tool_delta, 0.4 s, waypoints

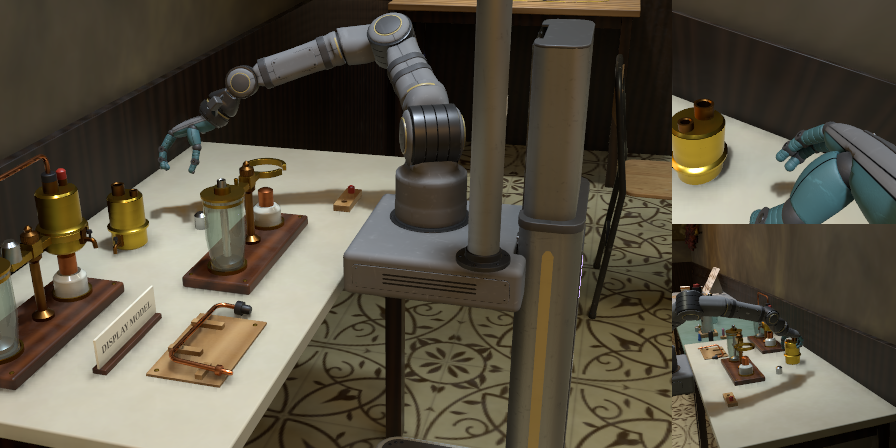R -337 611 1708, -19 88 -44, -92 0 40, 50, tips 12 8 105, 20 71 105, 5 70 105. Base. Camera 733, -1 40 92, 100 3 0

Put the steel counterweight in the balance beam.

R456459556526512459500t500500500i500501500m500501500 B500500500
